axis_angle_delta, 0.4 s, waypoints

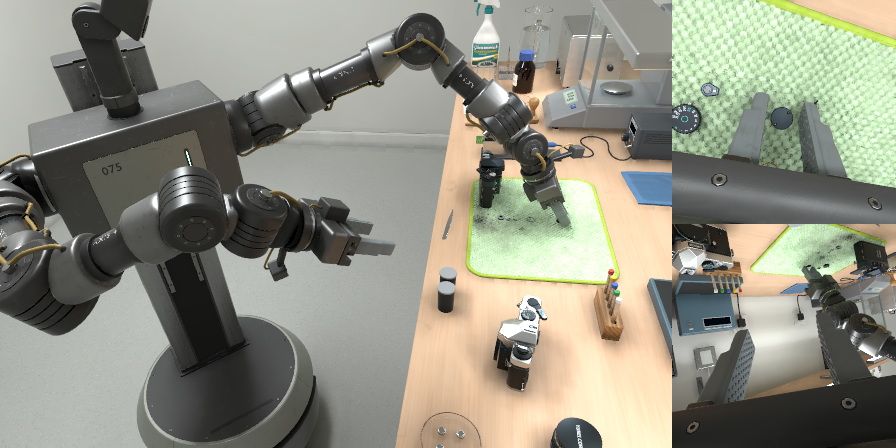R 550 248 248, 3 86 -51, -100 3 -1, 52. L 495 787 23, 33 38 -86, 76 -65 0, 27. Camera 1049 -57 704, -73 35 -59, 50 86 -10

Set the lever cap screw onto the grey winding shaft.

right position: 0.0 0.0 0.0; rotation: 0.28 -0.72 0.63 0.4
left position: 0.0 0.0 -0.3; rotation: -0.85 0.40 0.34 0.5; gripper: 2.4
